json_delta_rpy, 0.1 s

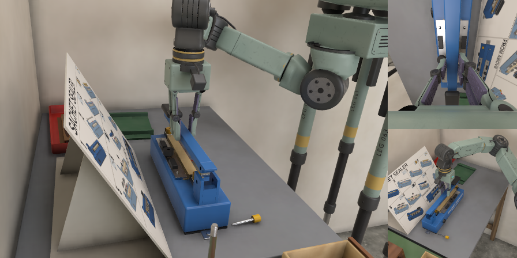R 648 3 896, -1 0 -100, 98 -20 -1, 24. Base. Camera 986 619 1201, -47 -79 -40, -87 48 7

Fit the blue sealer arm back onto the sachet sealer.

{"arm": {"position": {"x": -0.1, "y": 0.4, "z": -2.0}, "rotation": {"roll": 0.0, "pitch": 0.0, "yaw": 0.2}, "grip": 0.00}}
